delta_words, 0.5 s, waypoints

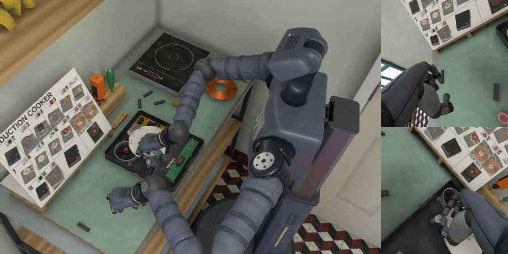R -53 1364 892, -2 100 0, -98 -2 21, 0, tips 17 34 107, 19 53 108, 6 44 67, -10 41 60, -21 40 54. L -119 1291 651, 0 100 0, 98 0 -19, 14, tips 18 -26 107, 17 -67 108, 6 -44 74, -10 -40 66, -21 -39 59. Base. Camera 2253, 7 79 61, 100 -8 0

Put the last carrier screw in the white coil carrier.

R right 1 down 6 open 1t500502499i501497498m500500500r500500500l500500500 L right 0 open 1t500500500i500500500m500500500l500500500 B500500500
